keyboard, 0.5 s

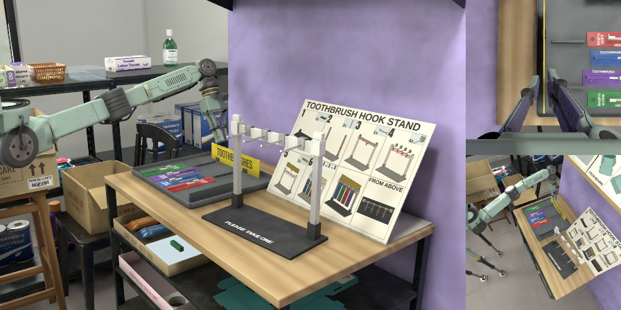R -39 412 1560, 25 91 -34, -80 0 -60, 14. Base. Camera 1350, 0 29 96, 100 0 0

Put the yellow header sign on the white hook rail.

> d5 f21 s10
